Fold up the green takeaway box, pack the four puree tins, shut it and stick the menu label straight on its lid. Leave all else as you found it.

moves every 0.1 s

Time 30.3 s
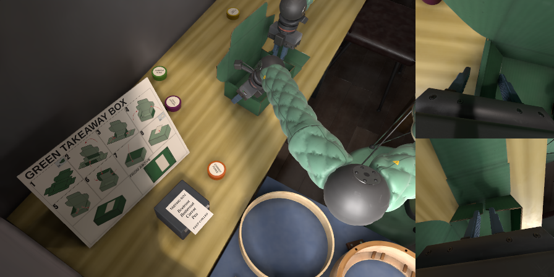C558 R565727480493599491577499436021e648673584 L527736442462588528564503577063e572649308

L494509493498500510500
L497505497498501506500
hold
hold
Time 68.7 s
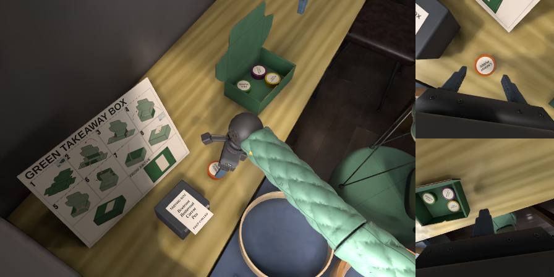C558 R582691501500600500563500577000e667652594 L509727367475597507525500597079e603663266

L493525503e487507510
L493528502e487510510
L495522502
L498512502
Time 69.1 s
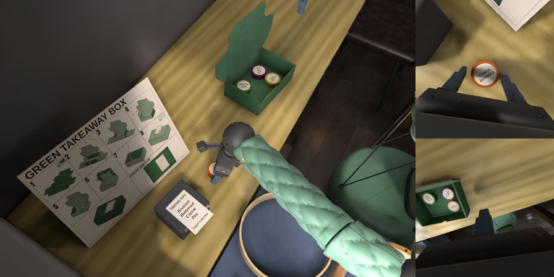C558 R581691501500600500563500577000e667652594 L505740368476597507525500597079e600666269

L500505501
hold
hold
L501498500500500500470
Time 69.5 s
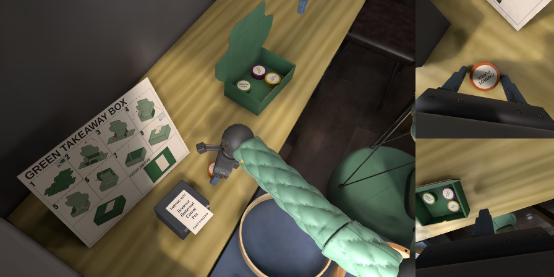C558 R582690501500600500563500577000e667652594 L505741368475597507526500597079e599667269

hold
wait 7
L501497501
hold
L501497501
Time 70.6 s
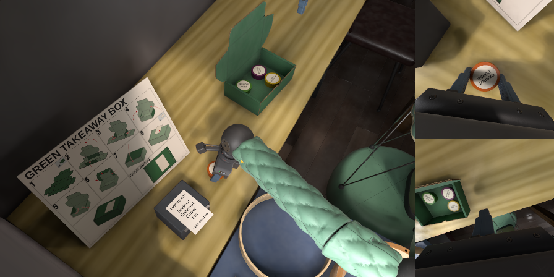C558 R582691501500600500563500577000e667652594 L505741369476597507526500597059e599667269

hold
hold
L503492500
L505486501
L508479505
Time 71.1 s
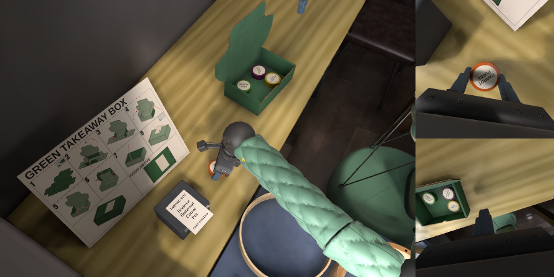C558 R582691501500600500563500577000e667652594 L506738369475597507525500597059e600667268

L512474511500502501500
L516474522499504500500
L519477534500505500500e485486516
L521482544500507500500e481484520
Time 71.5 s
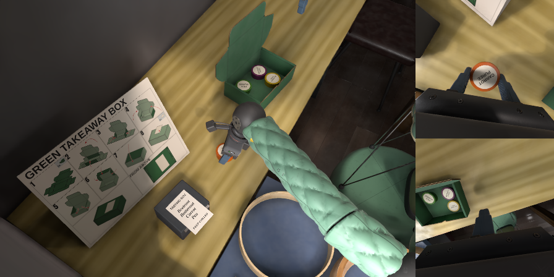C558 R582690502500600500563500577000e667652594 L513728380475597508531500595059e598663271

L523484549500508500500e478485524
L524486552500508500500e475484529
L524486553500508500500e474484532
L524485552500508500500e475483533
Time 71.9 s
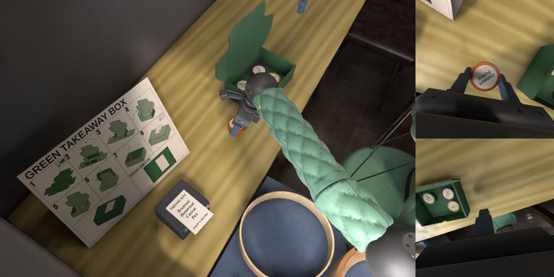C558 R582691501500600500563500577000e667652594 L522723400476597510541501591059e589656281

L525486552500509500500e475484535
L523486551501508500500e476486536
L524486552501508500500e476485539
L524488551500508500500e477486540
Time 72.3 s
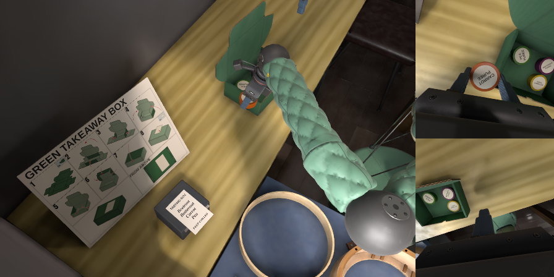C558 R582691501500600500563500577000e667652594 L533717425478597514554500584059e580649295

L523490550500508500500e478487542
L521494546500508500500e480490540
L518498539500506500500e482495535
L513502528501504500500e486499528
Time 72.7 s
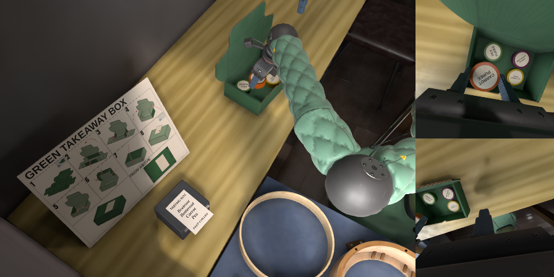C558 R582690502500600500563500577000e666652594 L541717444480597515562501578059e572643311

L508503516501503500500e491501519
L504501507
hold
hold
hold
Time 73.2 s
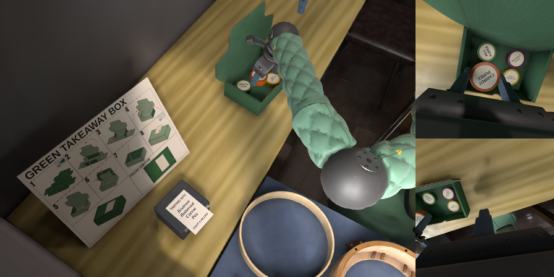C558 R582691501500600500563500577000e666652594 L543718447480597517564500577059e571643315

hold
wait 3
L502508499
L503520498
L504532498e493515506
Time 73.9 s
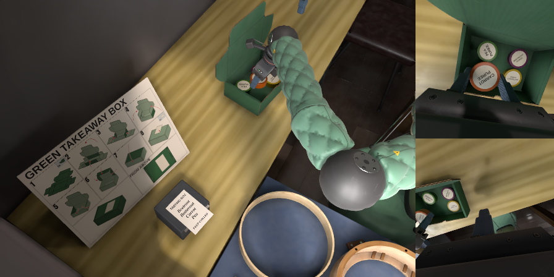C558 R582690501499600500563500577000e666652594 L543722447480597516564500577059e570645314

L505538498e492517507
L505536498e492517507
L503528498e493515508
L503517499
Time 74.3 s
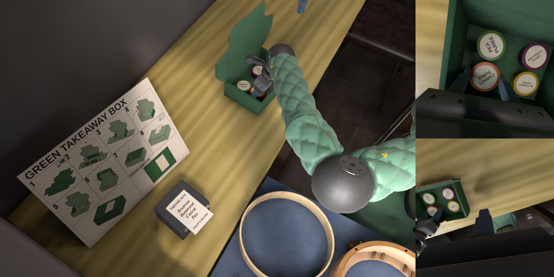C558 R582691501500600500563500577000e666652594 L544738446480597516564500577059e568651315

L502509500500500500511
hold
L501500501
hold
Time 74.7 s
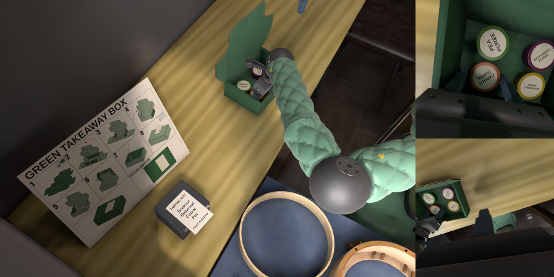C558 R582690501499600500563500577000e666652594 L544741446480597516564500577070e568653316

hold
L501498500
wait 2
R496496497 L502493499
R488492492 L503486498
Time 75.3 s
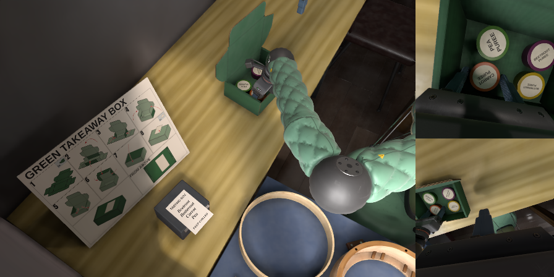C558 R581690501500600500563500577000e665652593 L544740445480597516564500577070e568652315

R478487486 L503475497
R469483481 L502465496e505487497
R463479476 L498457495e506485497
R460477474 L493455494500500498500e506487496
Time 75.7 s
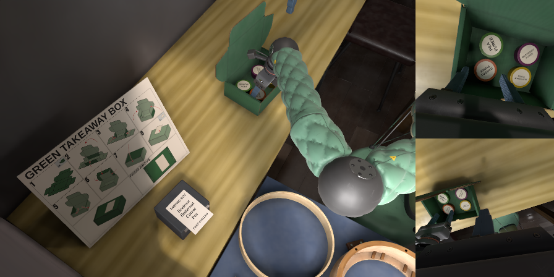C558 R568684493500600500563500577000e654648583 L544727444480597516564500577070e571647312

R458477474 L483459493500501495500e504492497
R458478475 L473466493500501493460e500499500
R457477475 L461472492501501491460e497503504
R459478475 L455477491501501489460e494505508
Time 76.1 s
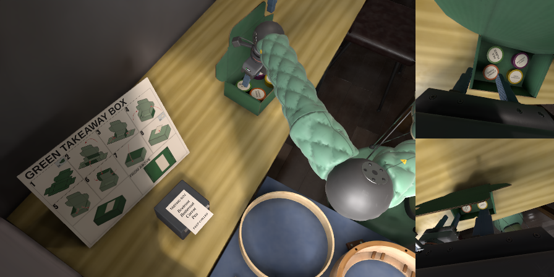C558 R548674482500600500563500577000e639642567 L532711440491598517564492576043e573644310

R464480477 L453478490501501488460e491506514
R469482481 L453478491501501489475e489506519
R479486487 L456479491501501490500e488506522
R488491493 L462481493501501491500e488504524
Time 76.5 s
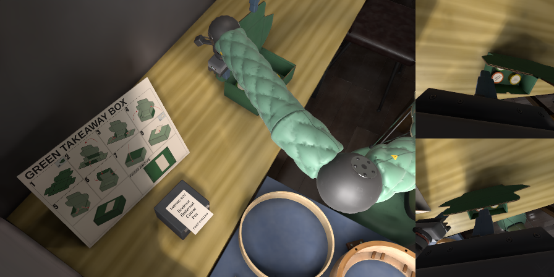C558 R534667473500600500563500577000e629638553 L511703436509598519563480575000e570646315

R496495497 L473486495501500493500
L484490497500500496500
L492494498
L499497500500500500500
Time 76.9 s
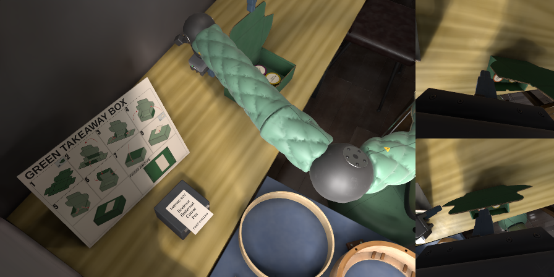C558 R532666472500600500563500577000e629638551 L502699434517597520562474574000e568646320

hold
R501499501
hold
hold
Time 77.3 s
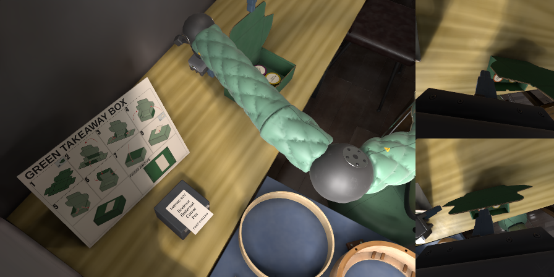C558 R532666472500600500563500577000e629638551 L502699434517597520562474574000e568646320

hold
R501498501 L502498501
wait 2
R502499501 L501498501
hold
R500502502
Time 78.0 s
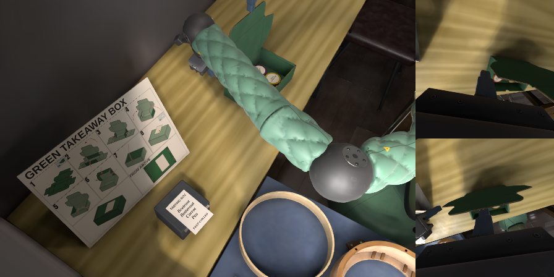C558 R532666472500600500563500577000e629638551 L502699434516597520562474574000e568646320

R498508502
R498510502500501500500
R500507502
R504503499500500500500
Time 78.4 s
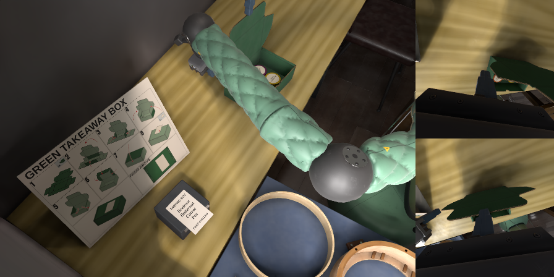C558 R531670473500600500564500577000e628640552 L502699434517597520562474574000e568646320

R508502496
R512502492
R515503490
R517504488
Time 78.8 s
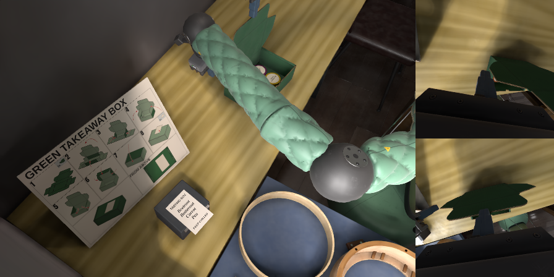C558 R535670469499600500564500577000e629640552 L502699434516597520562474574000e567646320

R519507487
R519511487
R517516488
R515522489e496511500 L501499501
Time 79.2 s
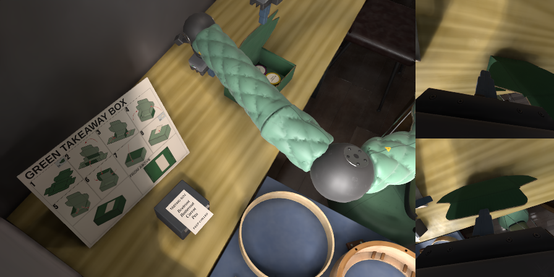C558 R543672463499600500564501577000e629640554 L502698434516597520562474574000e567646320

R512527492
R509528494
R508525495
R506525497
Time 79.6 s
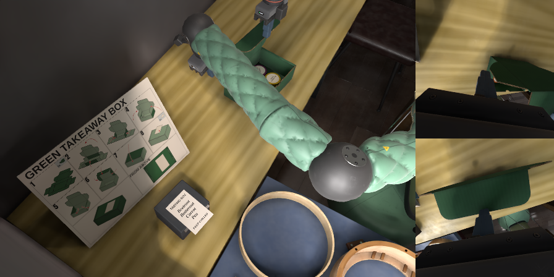C558 R546683460500600500564500577000e629644555 L502699435517597520562474574000e567646320

R502526500
R498525503
R496522505
R497515505
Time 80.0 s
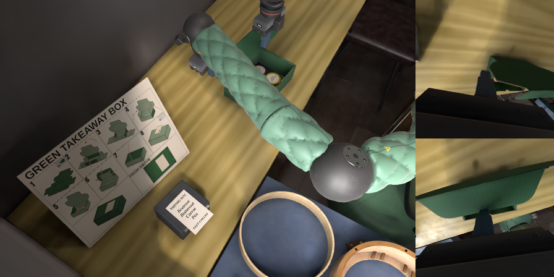C558 R545694461500600500564500577000e628650557 L502699434516597520562474574000e567646320

R499506503
hold
hold
hold
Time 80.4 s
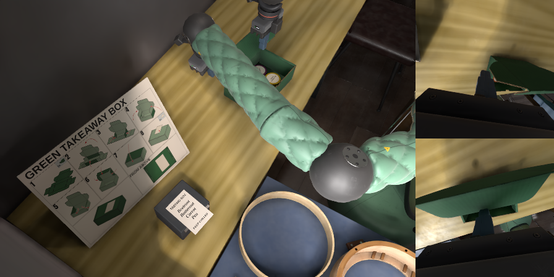C558 R545695461500600500564500577000e628651557 L502699434516597520562474574000e568646320

R506499497
R511499494
R517498491
R522497492e501499501
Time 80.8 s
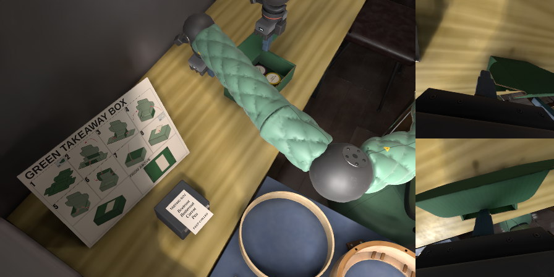C558 R548695459500600500564500577000e628651557 L502699434517597520562474574000e567646320

R526498504499500501500
R527498519497500502500
R528499532496500502500
R529500538497500502500
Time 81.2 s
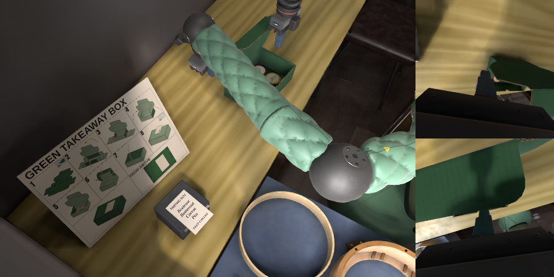C558 R560695466497600497564504577000e637651568 L502699434516597520562474574000e567646320

R528500540497500502500
R525500539496500502500e534512536
R519502540496500503500
R512503542495500504500
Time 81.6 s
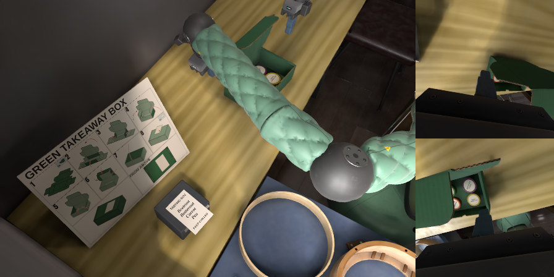C558 R570696483493599491564512576000e653655585 L502699434516597520562474574000e568646320

R503504544494500505500
R496505544493500505500
R489504540494500505500
R484502531496500504500e512512509
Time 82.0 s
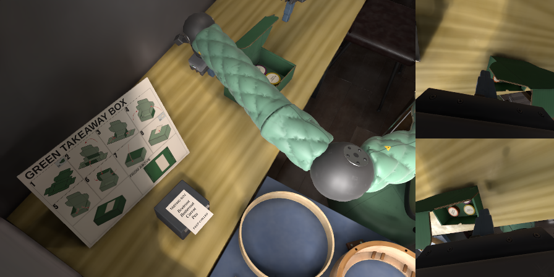C558 R568699502485597482562524575000e668664597 L502699434516597520562474574000e568646320

R483500519
R486499510
R493498503
hold
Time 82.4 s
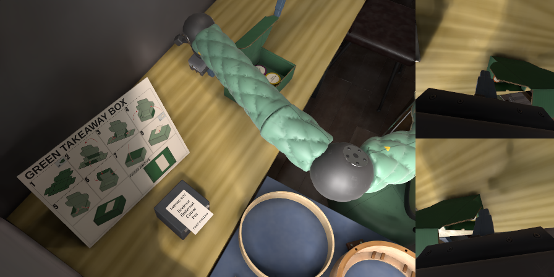C558 R562699508484597480562526574000e668665597 L502699434516597520562474574000e568646320

hold
hold
hold
hold
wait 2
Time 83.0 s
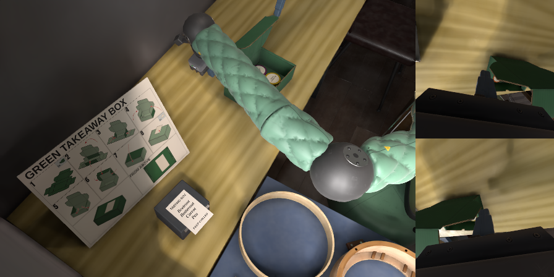C558 R562699508484597480562526574000e668665597 L502699434516597520562474574000e568646320

R501498499
hold
hold
hold
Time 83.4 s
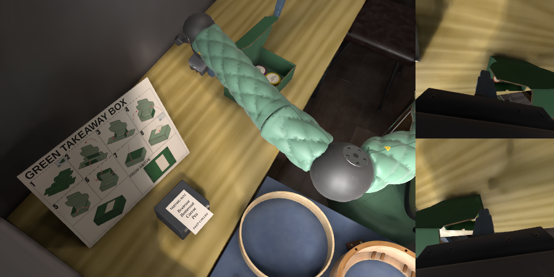C558 R562699507484597480562526574000e668665597 L502699434516597520562474574000e568646320

R498499499 L503498507
R494499497 L505498513
R495499497 L505498512
R497499497 L504498507
